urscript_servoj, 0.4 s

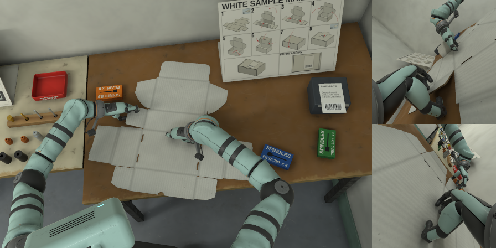R joints 70 41 -61 86 97 -58 -16, 563 -40 1, 15 0 -99, 17 98 2, 25, tips 13 14 90, 13 65 91, 5 37 62. L joints 55 41 -32 63 129 -63 -53, 635 154 13, 17 -42 -89, -33 83 -45, 25, tips 13 -13 91, 13 -65 91, 5 -36 62. Torso joints 185. Base. Camera 80 -235 1189, 41 14 -90, 14 -99 -9
servoj([1.2267, 0.7210, -1.0719, 1.4932, 1.6980, -1.0084, -0.2868]) # right
rq_move(177) # right
set_thumb([0.013, 0.014, 0.090]) # right
set_index([0.013, 0.065, 0.091]) # right
set_middle([0.005, 0.037, 0.062]) # right
servoj([0.9576, 0.7121, -0.5646, 1.0928, 2.2526, -1.1017, -0.9303]) # left
rq_move(175) # left
set_thumb([0.013, -0.013, 0.091]) # left
set_index([0.013, -0.065, 0.091]) # left
set_middle([0.005, -0.036, 0.062]) # left
set_torso([0.185])
set_base([0.000, 0.000, 0.0000])

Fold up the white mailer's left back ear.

servoj([1.2154, 0.7106, -1.0767, 1.4793, 1.6878, -0.9984, -0.2971]) # right
rq_move(161) # right
set_thumb([0.017, 0.012, 0.092]) # right
set_index([0.012, 0.072, 0.094]) # right
servoj([0.9840, 0.7078, -0.5986, 1.1407, 2.1935, -1.0559, -0.8633]) # left
rq_move(176) # left
set_thumb([0.014, -0.013, 0.091]) # left
set_index([0.013, -0.065, 0.092]) # left
set_torso([0.184])
set_base([0.000, 0.000, -0.0001])
